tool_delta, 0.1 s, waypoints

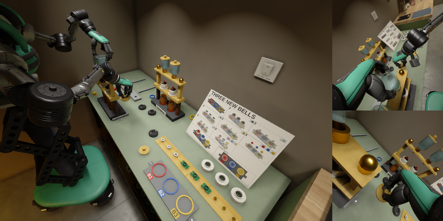R -220 486 737, 0 100 0, 63 0 78, 7, tips 14 33 124, 24 53 126, 6 56 125, -10 43 56, -22 41 51. L -341 305 829, -3 98 -20, -99 0 15, 49, tips 15 -12 124, 24 -75 126, 6 -77 125, -10 -43 56, -22 -42 50. Base. Camera 1443, 3 62 78, 100 -4 0

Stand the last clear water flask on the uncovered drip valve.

R500500500500500501493t501509497i499495498m500496498r500500500l501499501 L501499502500500500486t500487498i500506499m500506499r500501500l500500500 B500500500
